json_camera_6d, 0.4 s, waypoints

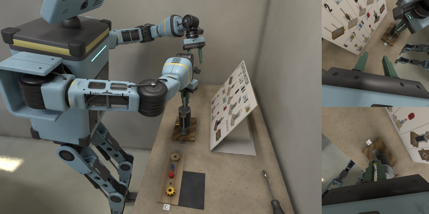R 121 -28 982, 9 82 57, 80 29 -53, 9. L 190 -244 1066, 16 99 7, -98 16 -7, 43. Base. Camera 695, -9 -82 -57
{"right": {"position": [0.121, -0.028, 0.982], "rotation": [0.600, -0.497, 0.626, 0.795, 0.286, -0.535], "gripper": 0.009}, "left": {"position": [0.190, -0.244, 1.066], "rotation": [0.079, 0.061, -0.995, -0.985, 0.161, -0.069], "gripper": 0.043}, "base": [0.000, 0.000, 0.000]}

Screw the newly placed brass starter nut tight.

{"right": {"position": [0.122, -0.029, 0.981], "rotation": [0.996, -0.059, -0.061, -0.016, 0.574, -0.819], "gripper": 0.000}, "left": {"position": [0.190, -0.244, 1.066], "rotation": [0.079, 0.061, -0.995, -0.984, 0.161, -0.069], "gripper": 0.043}, "base": [0.000, 0.000, 0.000]}
